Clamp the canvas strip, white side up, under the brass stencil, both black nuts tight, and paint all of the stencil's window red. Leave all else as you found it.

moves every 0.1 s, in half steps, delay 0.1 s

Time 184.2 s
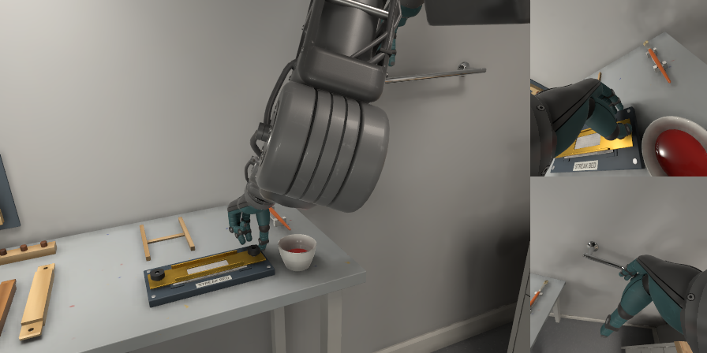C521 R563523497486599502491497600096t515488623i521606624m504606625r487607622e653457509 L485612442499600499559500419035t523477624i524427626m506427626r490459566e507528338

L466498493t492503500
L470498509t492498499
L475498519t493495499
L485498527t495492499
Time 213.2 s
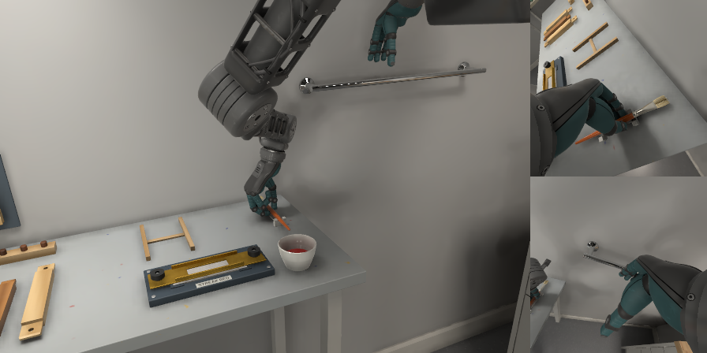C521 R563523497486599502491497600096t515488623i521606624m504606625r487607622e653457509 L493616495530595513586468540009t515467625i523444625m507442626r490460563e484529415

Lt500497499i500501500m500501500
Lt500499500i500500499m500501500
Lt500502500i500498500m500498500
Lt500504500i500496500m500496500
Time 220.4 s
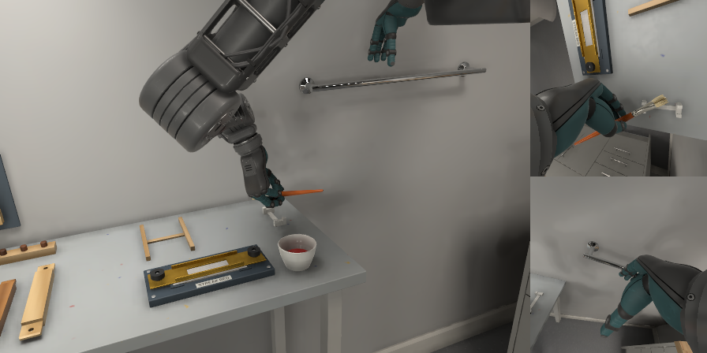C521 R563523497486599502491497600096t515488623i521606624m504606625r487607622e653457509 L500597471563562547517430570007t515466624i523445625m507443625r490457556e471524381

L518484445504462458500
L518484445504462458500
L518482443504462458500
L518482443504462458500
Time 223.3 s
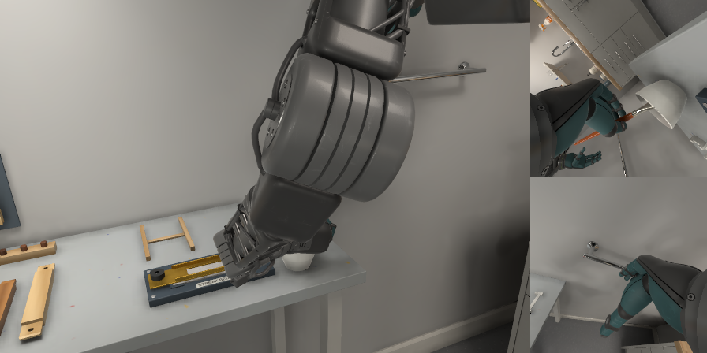C521 R563523497486599502491497600096t515488623i521606624m504606625r487607622e653457509 L517596433517503598404477518007t515466624i523445625m507443625r490457556e509523331

hold
hold
hold
hold
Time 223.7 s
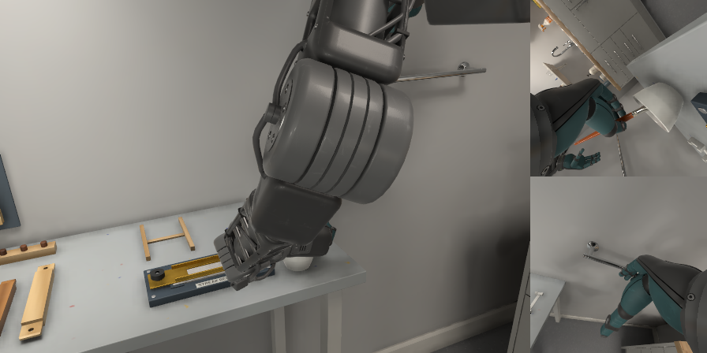C521 R563523497486599502491497599096t515488623i521606624m504606625r487607622e653457509 L517597433517503598404477518007t515466624i523445625m507443625r490457556e509524332

hold
L500480500
L500460500
L500438500
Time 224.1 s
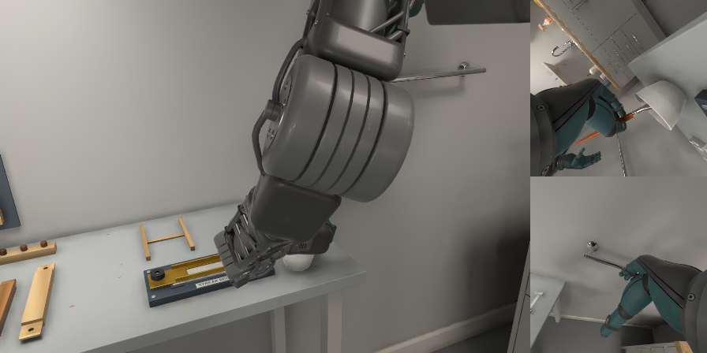C521 R563523497486599502491497600096t515488623i521606624m504606625r487607622e653457509 L517595433517503598404477518007t515466624i523445625m507443625r490457556e509523332

L496428500500498502500
L468444495502494512500
L434474487503490526500
L413502484505488534500
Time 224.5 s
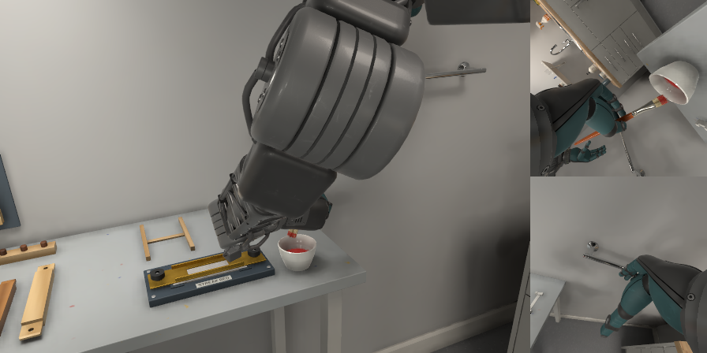C521 R563523497486599502491497600096t515488623i521606624m504606625r487607622e653457509 L512583432514504599405471515007t515466624i523445625m507443625r490457556e507515325

L407516482505488536500
L407526482503488534500
L409530484503488530500
L418532487503490524500
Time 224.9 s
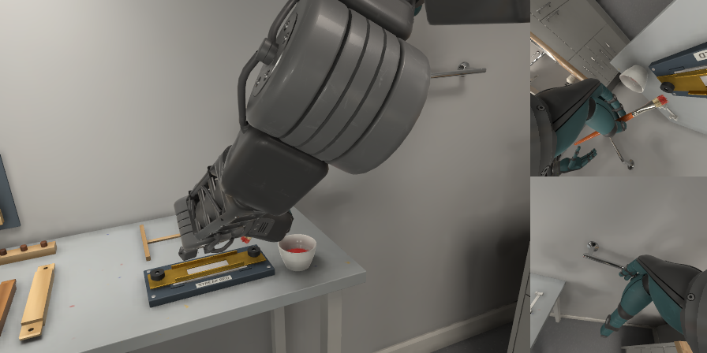C521 R563523497486599502491497600096t515488623i521606624m504606625r487607622e653457509 L496586429506504600413451508007t515466624i523444625m507443625r490457556e507513324

L430532489501492518500
L440530490499494514500
L450524492502494512500
L462518494502496510500
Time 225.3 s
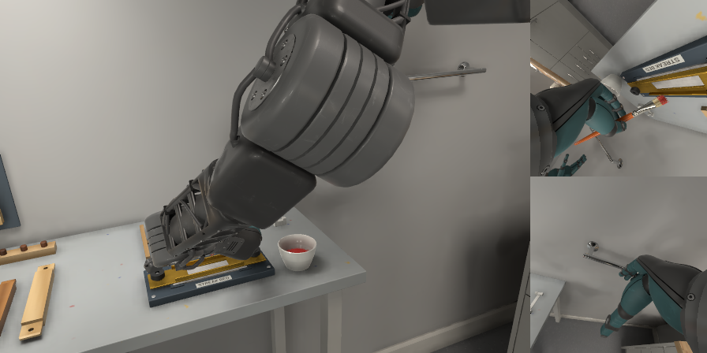C521 R563523497486599502491497600096t515488623i521606624m504606625r487607622e653457509 L479593426500503600422438502007t515466624i523444625m507443625r490457556e506517327

L474514495500496506500
L484508497
hold
hold
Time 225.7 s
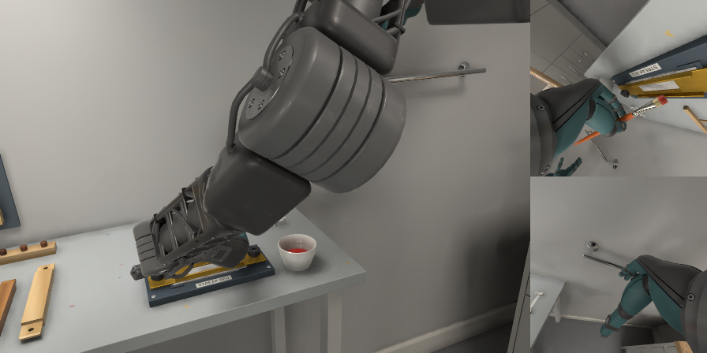C521 R563523497486599502491497600096t515488623i521606624m504606625r487607622e653457509 L474596426498503600424435500007t515466624i523444625m507443625r490457556e506519329

hold
L488514494
L477530487
L478534489
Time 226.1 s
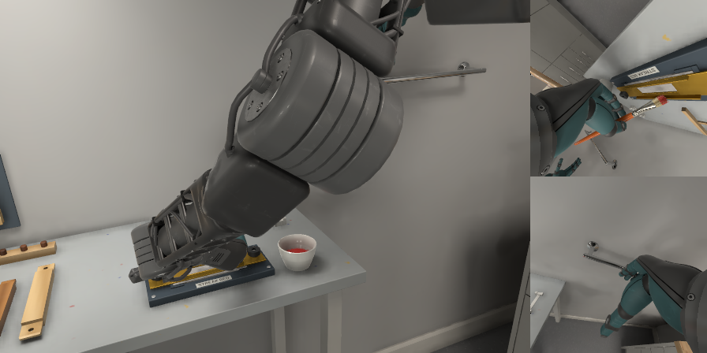C521 R563523497486599502491497600096t515488623i521606624m504606625r487607622e653457509 L473598425498503600424435500007t515466624i523444625m507443625r490457556e505519330

L492528496
L506516502
L512508504
L520502507
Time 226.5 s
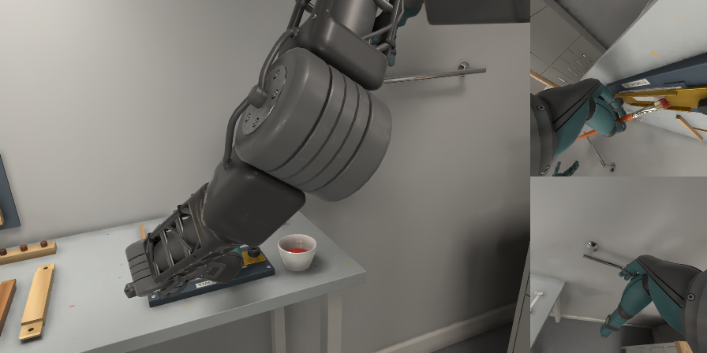C521 R563523497486599502491497600096t515488623i521606624m504606625r487607622e653457509 L472603424498503600424435500007t514466624i523445625m507442625r490457556e504522333

L526500509
L530500509e506494492
L532500511
L534500511
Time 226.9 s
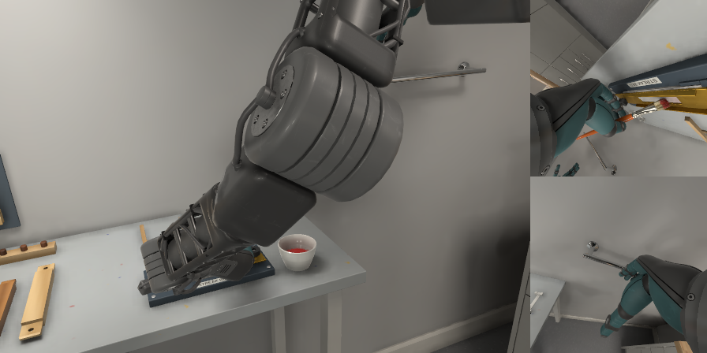C521 R563523497486599502491497600096t515488623i521606624m504606625r487607622e653457509 L476603426498503600424435500007t514466624i523445625m507442625r490457556e506522332

L536500511
L536500511t504487496i500505498m499507498
L534500511
L532502511
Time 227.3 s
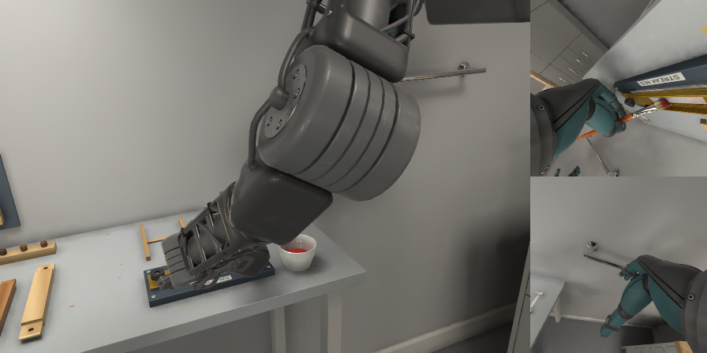C521 R563523497486599502491497600096t515488623i521606624m504606625r487607622e653457509 L483603428498503600424435500007t514466624i523445625m507442625r490457556e509522331

L528502509
L524500507
L518500507
L504498502
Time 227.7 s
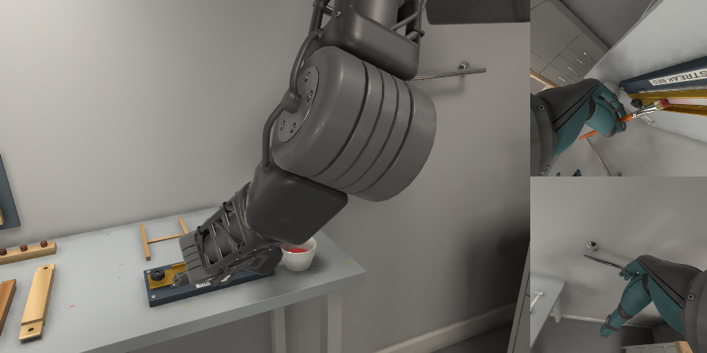C521 R563523497486599502491497600096t515488623i521606624m504606625r487607622e653457509 L489603430498503600424435500007t514466624i524445625m507442626r490457556e512522330

L490496498
L478496491
L472500491
L468500491
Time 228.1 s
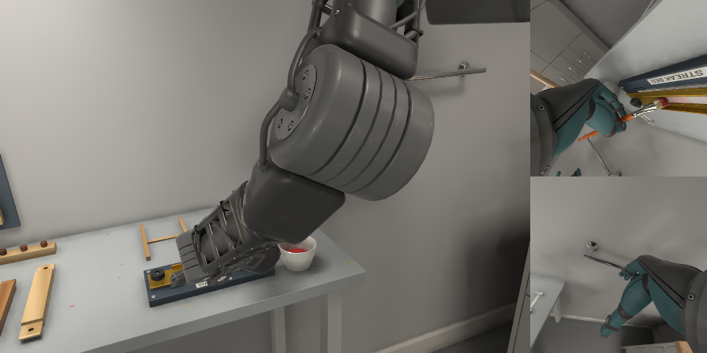C521 R563523497486599502491497599096t515488623i521606624m504606625r487607622e653457509 L487602429498503600424435500007t515466624i524445625m506442626r490457556e511522330

L466500491
L467500487
L467500487
L465500487
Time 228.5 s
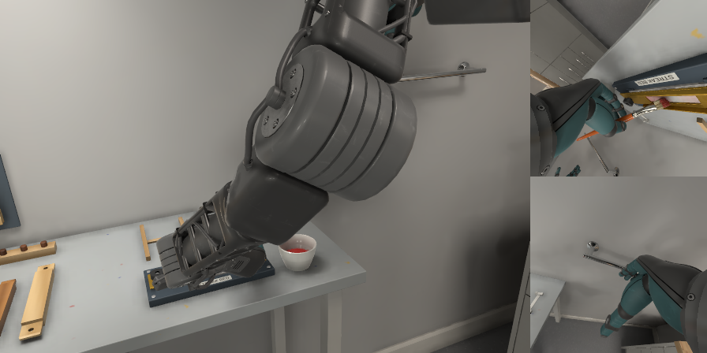C521 R563523497486599502491497600096t515488623i521606624m504606625r487607622e653457509 L481602427498503600424435500007t515466624i524445625m506442626r490457556e508522331

L466498489
L468500491
L472500491
L476500491
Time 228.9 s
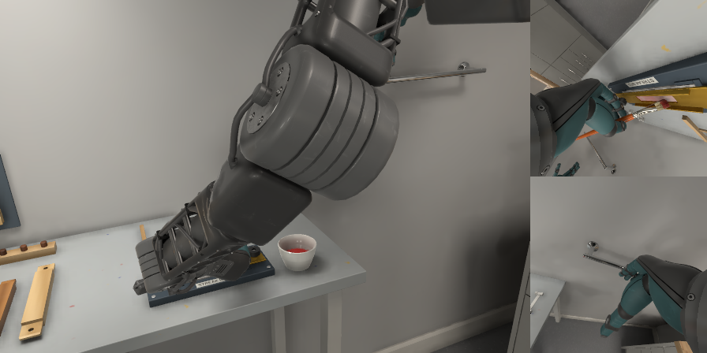C521 R563523497486599502491497600096t515488623i521606624m504606625r487607622e653457509 L474602425498503600424435500007t515466624i524445625m506442626r490457556e505522332

L482500493t504487496i499504499m499508496
L496502498
L510504504
L524504507
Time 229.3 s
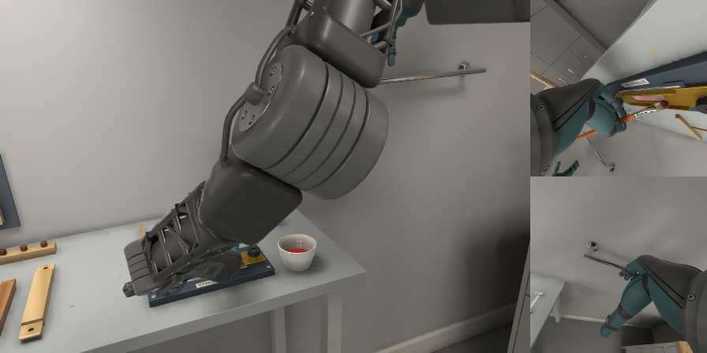C521 R563523497486599502491497600096t515488623i521606624m504606625r487607622e653457509 L471602424498503600424435500007t515466624i524445625m506442626r490457556e504522333

L528502509
L530500509
L532500511
L536502511
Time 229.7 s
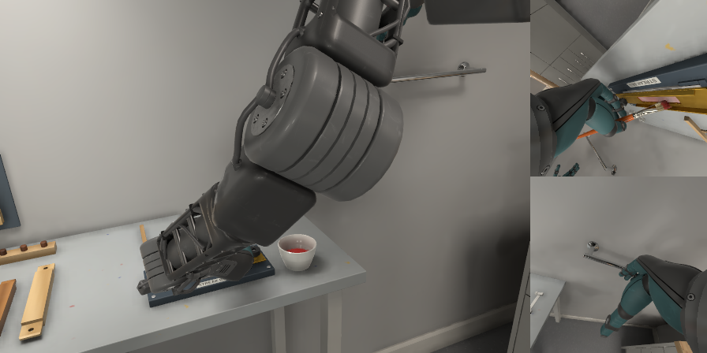C521 R563523497486599502491497600096t515488623i521606624m504606625r487607622e653457509 L477603426498503600424435500007t515466624i524446625m506442626r490457556e506522332

L535502513
L535500513
L534500511
L532502509
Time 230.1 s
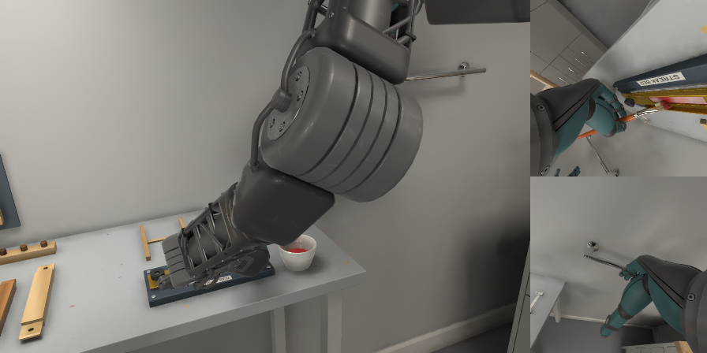C521 R563523497486599502491497600096t515488623i521606624m504606625r487607622e653457509 L484603428498503600424435500007t515466624i524446625m506442626r490457556e510522331

L528500509
L524500509
L518500507
L504498502
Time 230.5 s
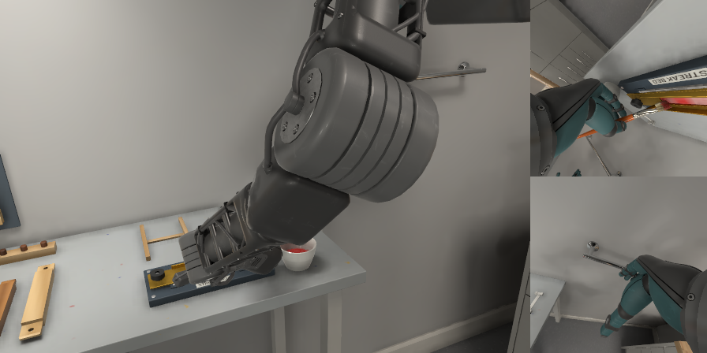C521 R563523497486599502491497600096t515488623i521606624m504606625r487607622e653457509 L489603430498503600424435500007t515466624i524446625m506442626r490457556e512522330

L490496496
L478498493
L474500491
L468500491
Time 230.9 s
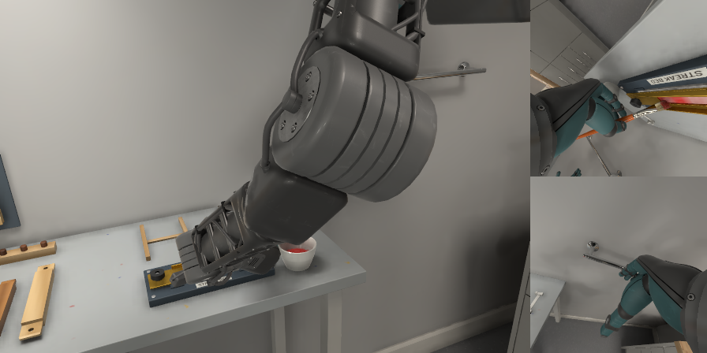C521 R563523497486599502491497599096t515488623i521606624m504606625r487607622e653457509 L487602429498503600424435500007t515466624i524446625m506442626r490457556e512522330

L466498489
L467500487
L467500487
L464500489
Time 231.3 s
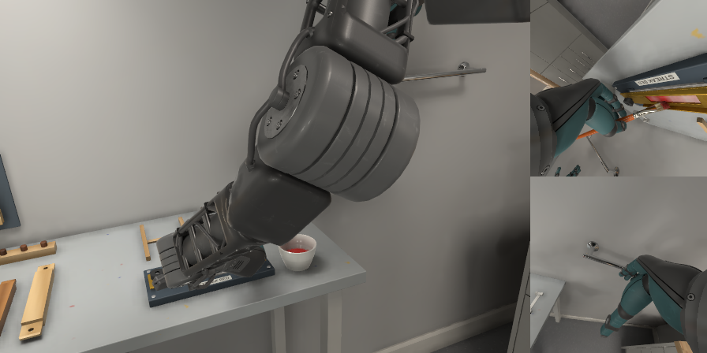C521 R563523497486599502491497600096t515488623i521606624m504606625r487607622e653457509 L481602427498503600424435500007t515466624i524446625m506443625r490457556e509522331

L466498491
L468500491
L472500489
L474500491
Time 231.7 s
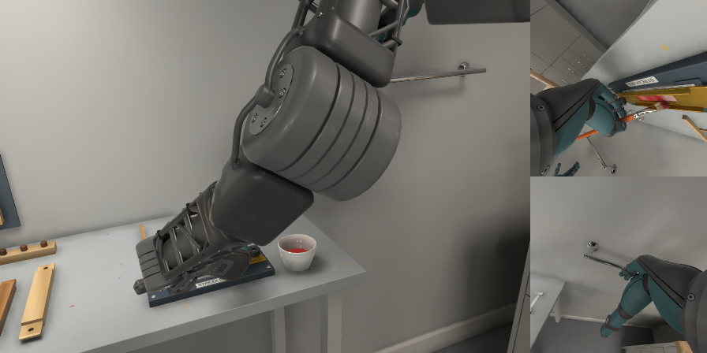C521 R563523497486599502491497600096t515488623i521606624m504606625r487607622e653457509 L474602425498503600424435500007t515466624i524446625m506443625r490457556e506522332

L482500493
L496502500
L512504504
L522504509e504498496
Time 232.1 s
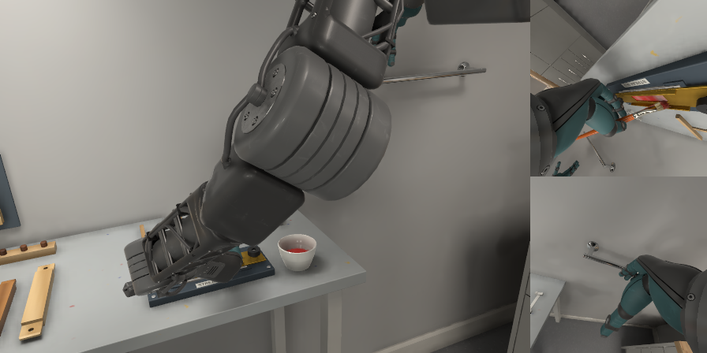C521 R563523497486599502491497600096t515488623i521606624m504606625r487607622e653457509 L471602424498503600424435500007t515466624i524446625m506443625r490457556e504522333

L528502509
L530502509
L534502509
L536502511
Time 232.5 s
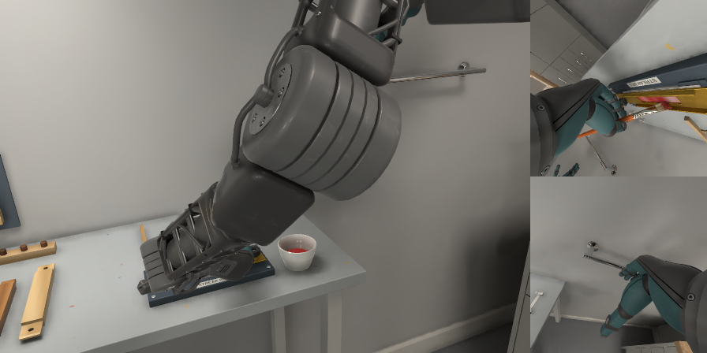C521 R563523497486599502491497600096t515488623i521606624m504606625r487607622e653457509 L477603426498503600424435500007t515466624i524446625m506442626r490457556e506522332

L533500513
L533500513
L534500511
L532502509
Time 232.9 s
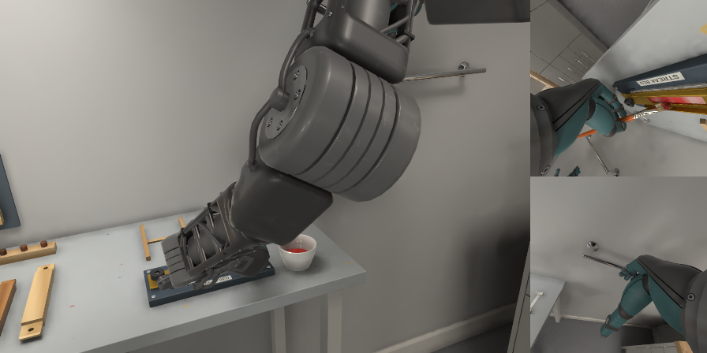C521 R563523497486599502491497600096t515488623i521606624m504606625r487607622e653457509 L484603428498503600424435500007t515466624i524446625m506442626r490457556e509522331

L530500509
L524500509
L520500507
L512498504
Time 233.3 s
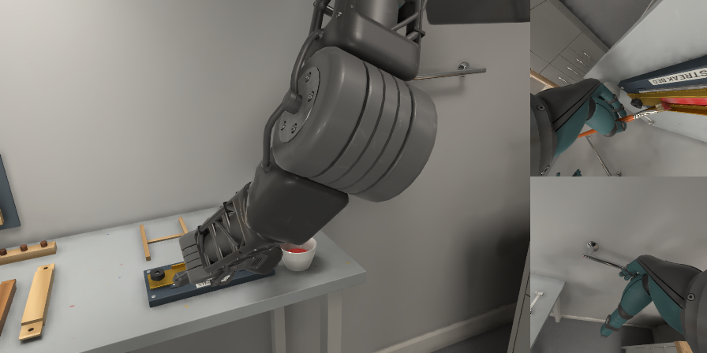C521 R563523497486599502491497600096t515488623i521606624m504606625r487607622e653457509 L489603430498503600424435500007t515466624i524446625m506442626r490457556e512522330

L510490502
L514470505
L520454507
L516464507
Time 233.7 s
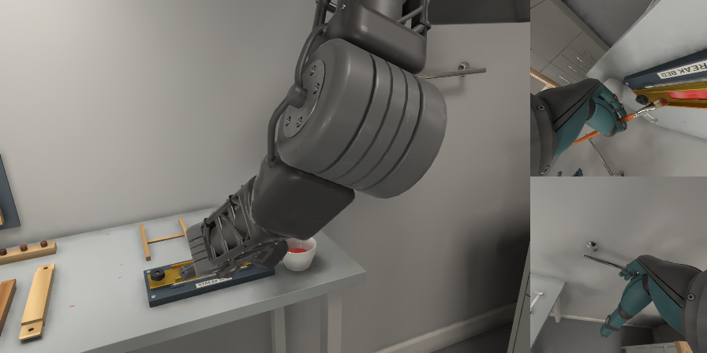C521 R563523497486599502491497600096t515488623i521606624m504606625r487607622e653457509 L492599431498503600424435500006t517466624i524445626m506444625r490457556e513521328

Lt500488497i498506498m500506497
hold
hold
L470504489
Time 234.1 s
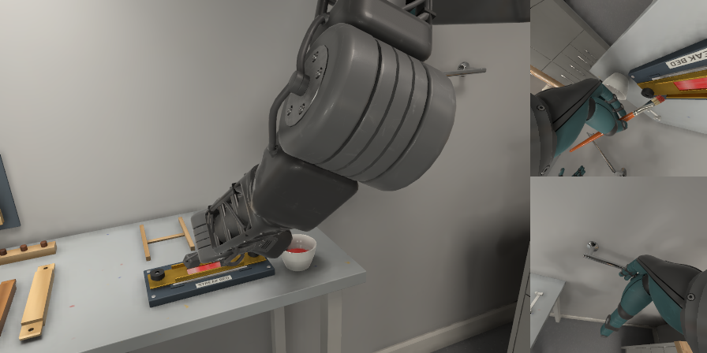C521 R563523497486599502491497600096t515488623i521606624m504606625r487607622e653457509 L493595432498503600424435500006t517466624i524444626m506444625r490457556e513518326

L441506480
L421506473
L423508475
L425508475t499488496m500505498
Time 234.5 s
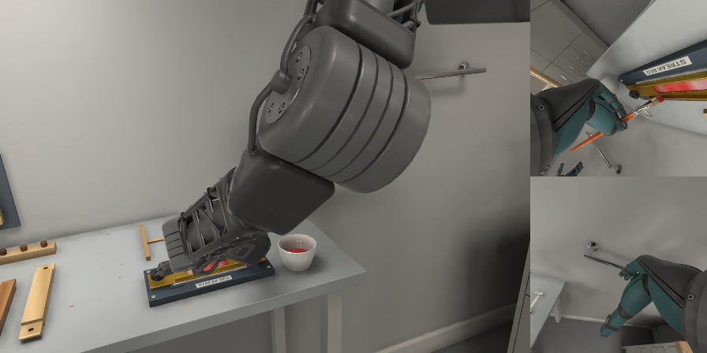C521 R563523497486599502491497599096t515488623i521606624m504606625r487607622e653457509 L482597428498503600424435500006t517466625i524444626m506444625r490457556e509519328

L429510477
L453518484
L482526493
L508522502
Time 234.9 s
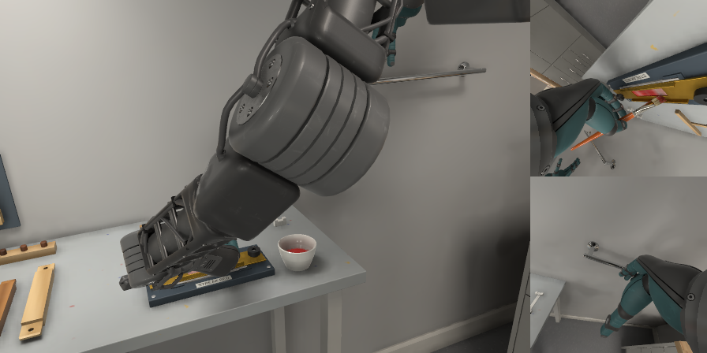C521 R563523497486599502491497600096t515488623i521606624m504606625r487607622e653457509 L470600424498503600424435500006t516465624i524444626m506444625r490457556e504521331

L518510507
L524502509
L524500507
L508498500
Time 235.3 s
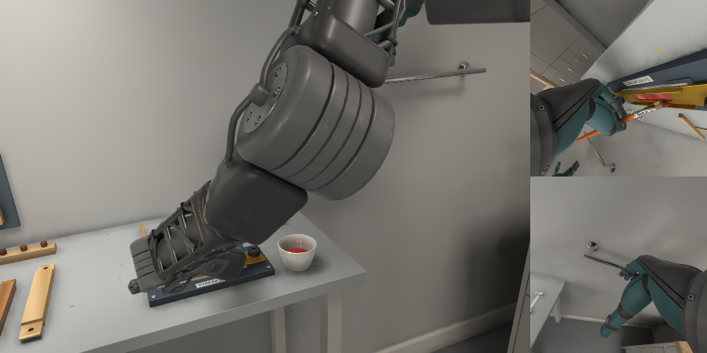C521 R563523497486599502491497600096t515488623i521606624m504606625r487607622e653457509 L473602425498503600424435500006t515466624i524445626m506443626r490457556e505522332

L486496495
L474496491
L476498493
L496502498
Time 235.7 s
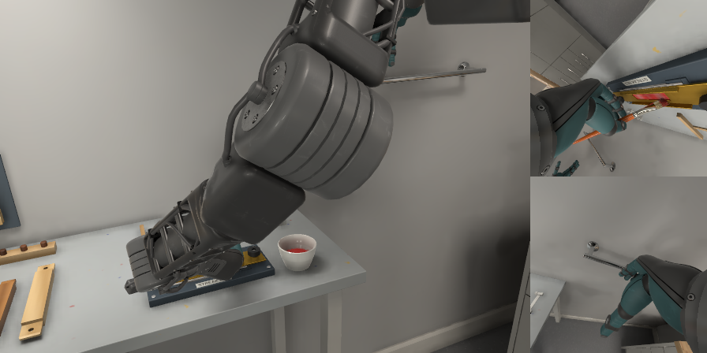C521 R563523497486599502491497599096t515488623i521606624m504606625r487607622e653457509 L471601424498503600424435500006t515465624i524445626m506443626r490457556e504522332

L514504505
L526504509
L524502509
L516498505
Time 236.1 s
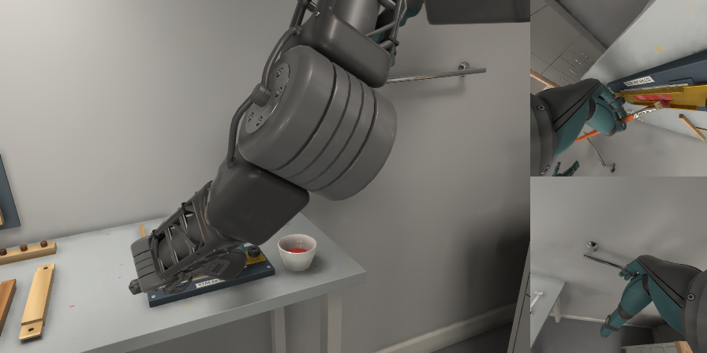C521 R563523497486599502491497600096t515488623i521606624m504606625r487607622e653457509 L474602425498503600424435500006t515465624i524445626m506443626r490457556e505522332

L510494502
L518490507e500490488
L531486513
L541484514
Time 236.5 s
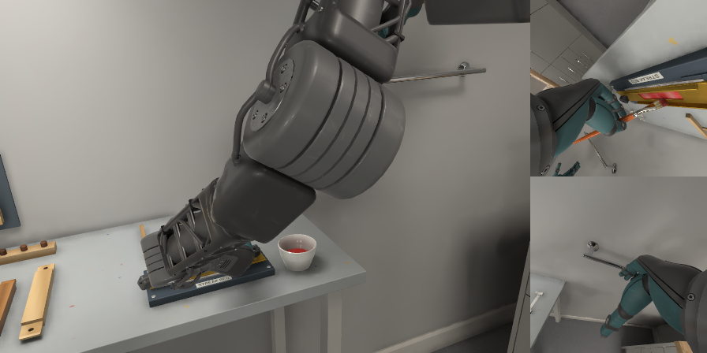C521 R563523497486599502491497600096t515488623i521606624m504606625r487607622e653457509 L477600426498503600424435500006t515465624i524445626m506443626r490457556e506521331

L543482514
L543482514
L543482516
L543482516
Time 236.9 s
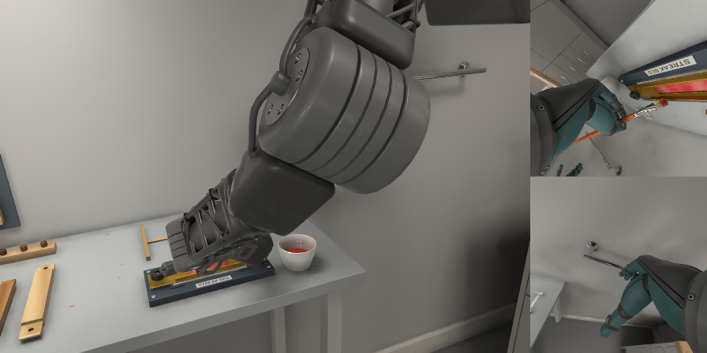C521 R563523497486599502491497600096t515488623i521606624m504606625r487607622e653457509 L486597429498503600424435500006t515465624i524445626m506443626r490457556e509519327

L539482516
L526488509
hold
hold
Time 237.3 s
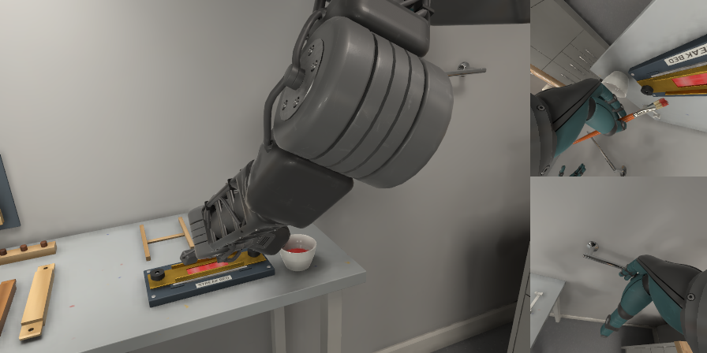C521 R563523497486599502491497600096t515488623i521606624m504606625r487607622e653457509 L492594432498503600424435500006t515465624i524445626m506443626r490457556e512517325

hold
L500482506500504502500
L502468512498508506500
L499472528491518518500
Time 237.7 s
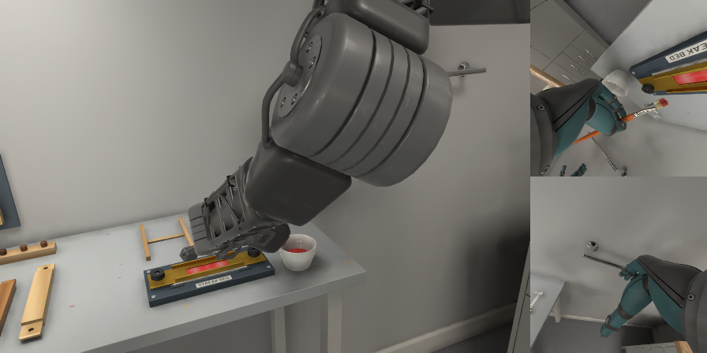C521 R563523497486599502491497600096t515488623i521606624m504606625r487607622e653457509 L493591432499503600425434501006t515465624i524445626m506443626r490457556e511517325

L498488544487528525500
L498500558485536531500
L497508562483538535500
L497512562482540537500
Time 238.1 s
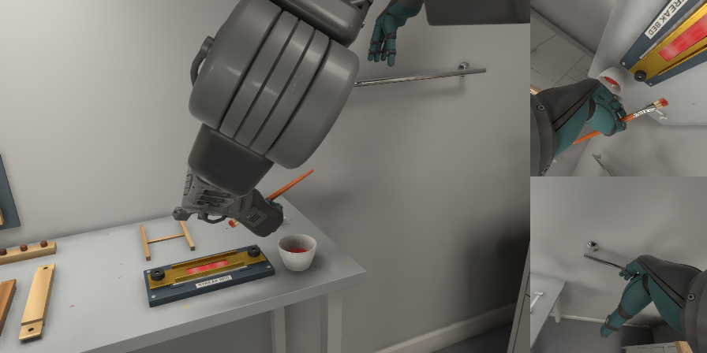C521 R563523497486599502491497600096t515488623i521606624m504606625r487607622e653457509 L493590441518513597441423522006t515465624i524445626m506443626r490457556e497513328

L497512562482540537500
L500512560483540535500
L500512560481538535500m499507496e437506583
L498512560480538537500
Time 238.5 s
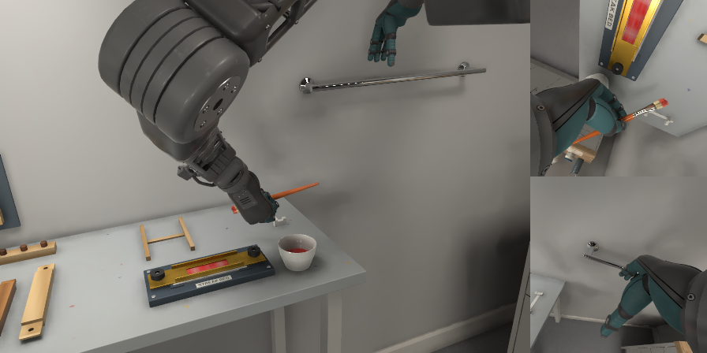C521 R563523497486599502491497599096t515488623i521606624m504606625r487607622e653457509 L493594453539532586472415544006t515465624i524445626m506443626r490457556e476511343

L499512562482538537500
L499512562482538537500
L501512562483538535500
L501512562483540535500
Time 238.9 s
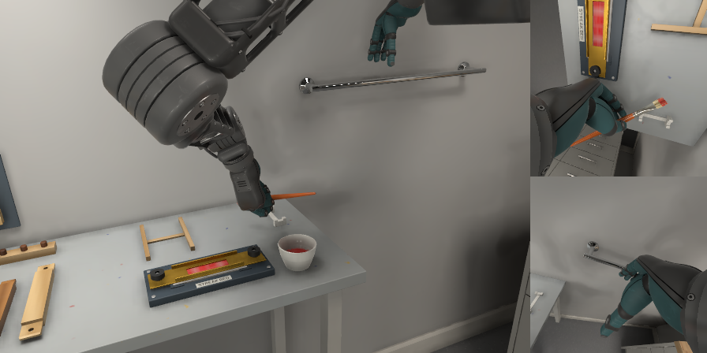C521 R563523497486599502491497600096t515488623i521606624m504606625r487607622e652457509 L493597465549554569509419558006t515466624i524445626m506444625r490457556e470516360

L501514562480540537500
L503514564482538537500
L503512564482538537500t500488496m500505498
L505512562483538535500
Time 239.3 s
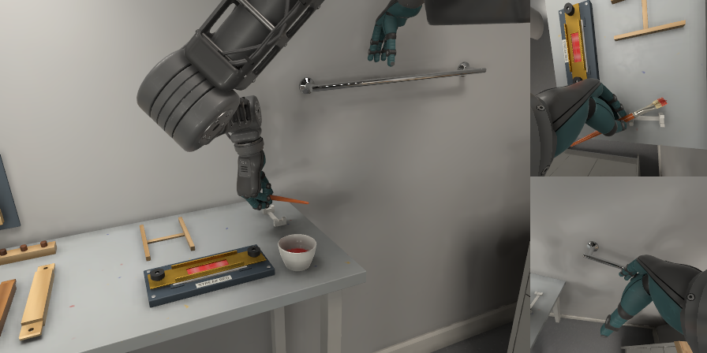C521 R563523497487599502491497600096t515488623i521606624m504606625r487607622e652457509 L493601477549574547545433559006t515466624i524445626m506444625r490457556e471524380

L505514562483538535500
L506514558485536533500
L504514552485532531500
L504518542487526525500
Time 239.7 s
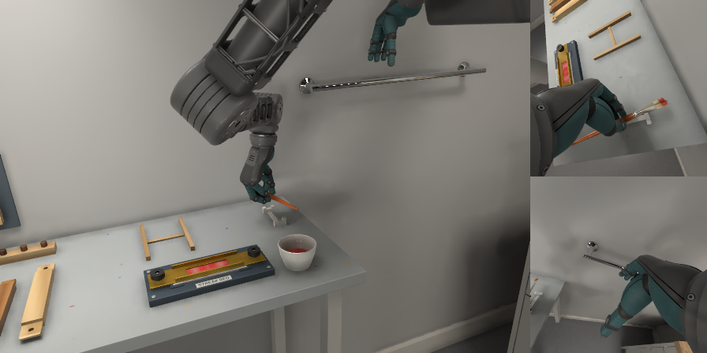C521 R563523497487599502491497600096t515488623i521606624m504606625r487607622e652457509 L493604489538589525574455550006t515466624i524445626m506443625r490457556e476528400

L505524534491522522500
L503528520495514514500
L500528508
L498518500
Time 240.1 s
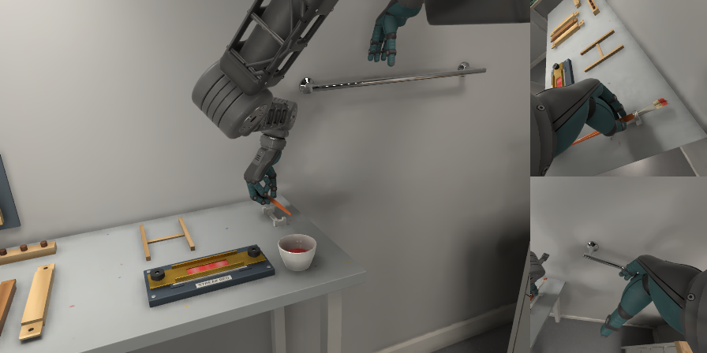C521 R563523497487599502491497600096t515488623i521606624m504606625r487607622e652457509 L494609494529595515585468541006t515466624i524445626m506443625r490457556e482529412

L500508498
hold
hold
hold
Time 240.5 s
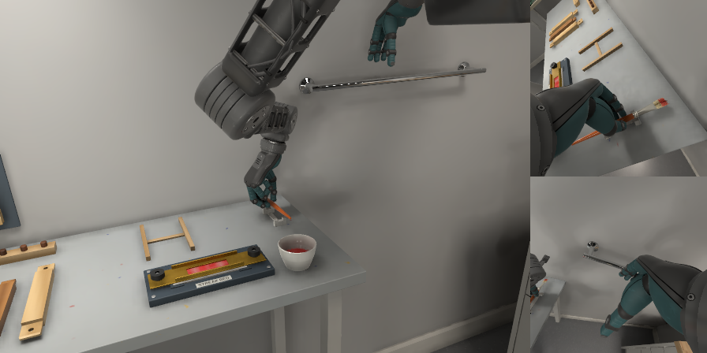C521 R563523497486599502491497599096t515488623i521606624m504606625r487607622e653457509 L494610494529595515585468541006t515466624i524445626m506443625r490457556e483529413

L500504500
L498510502
L500512502
L498512502
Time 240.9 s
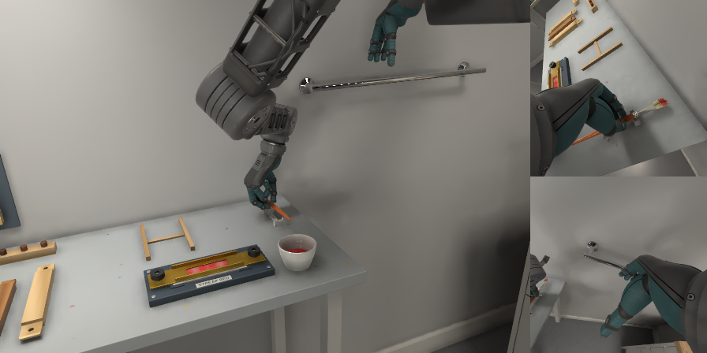C521 R563523497486599502491497600096t515488623i521606624m504606625r487607622e653457509 L494612495529595515585468541006t515466624i524445626m506443625r490457556e483529413

L498512500502502500500
L500512500
L500512500
L500512502
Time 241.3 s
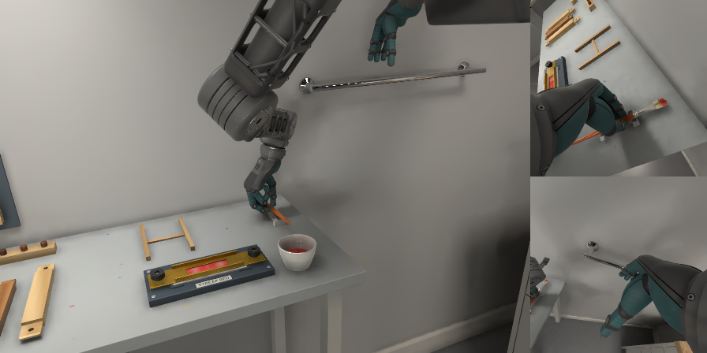C521 R563523497486599502491497600096t515488623i521606624m504606625r487607622e653457509 L493614495529594516586467540006t515466624i524445626m506443625r490457556e484530413

L500512500
L500510500
hold
L500500500
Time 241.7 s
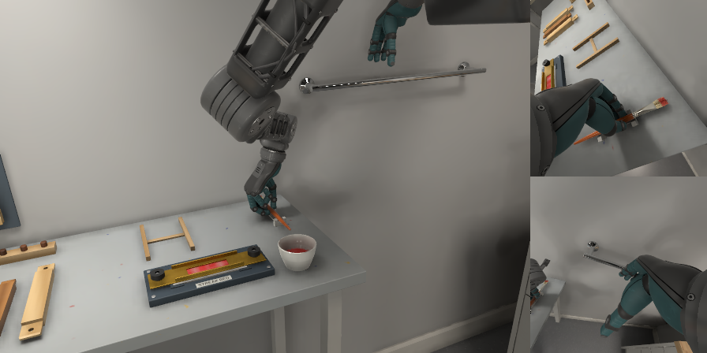C521 R563523497486599502491497600096t515488623i521606624m504606625r487607622e653457509 L493616495529594516586467540006t515466624i523446625m506443625r490457556e485530413

hold
hold
L500500500
hold
